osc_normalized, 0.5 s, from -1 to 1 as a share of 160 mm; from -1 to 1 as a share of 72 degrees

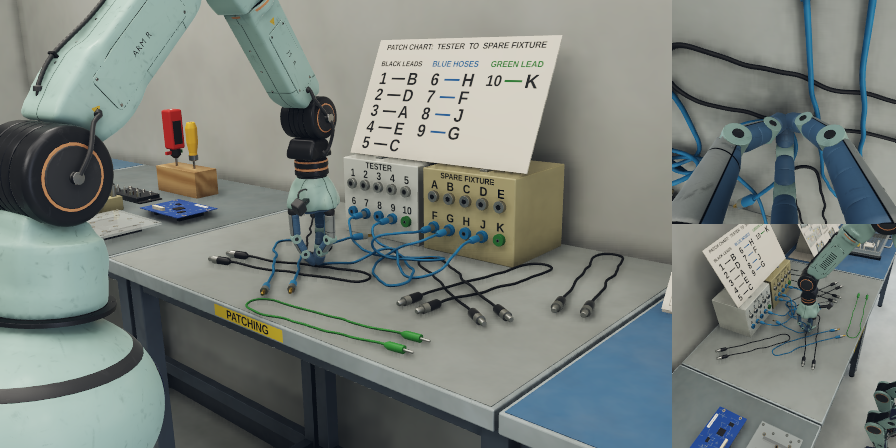R 467 69 23, 1 0 -100, -3 100 0, 0, tips 0 -4 147, 4 5 148, -5 4 148. Base. Camera -370 -846 415, 67 69 -26, 71 -70 -4

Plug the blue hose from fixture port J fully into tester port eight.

[0.030, 0.018, 0.317, 0.000, 0.000, 0.000, 0.60, 0.000, -0.340, 0.175, 0.354, 0.207, 0.277, -0.336, 0.193, 0.271, 0.000, 0.000, 0.000]
